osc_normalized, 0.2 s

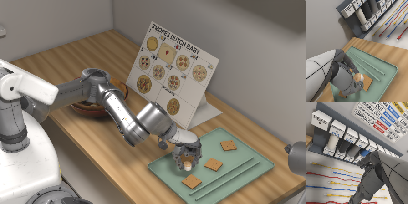R 713 -409 237, 0 0 -100, 97 -26 0, 104, tips 9 -10 133, 25 112 135, 7 113 135, -11 113 131. L 572 35 103, 0 0 -100, -98 22 -1, 11, tips 16 -32 133, 17 -70 135, 7 -47 70, -11 -45 62. Base. Camera -81 -942 1163, 39 72 -57, 87 -48 -1

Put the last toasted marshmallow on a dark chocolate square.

[0.000, 0.000, 0.000, 0.000, 0.000, 0.000, -1.00, 0.000, 0.000, 0.000, 0.000, 0.000, 0.000, 0.000, 0.000, 0.000, 0.000, 0.000, 0.000, -0.024, 0.288, 0.002, 0.000, 0.000, 0.000, 1.00, 0.000, 0.000, 0.000, 0.000, 0.000, 0.000, 0.000, 0.000, 0.000, 0.000, 0.000, 0.000, 0.000, 0.000, 0.000]
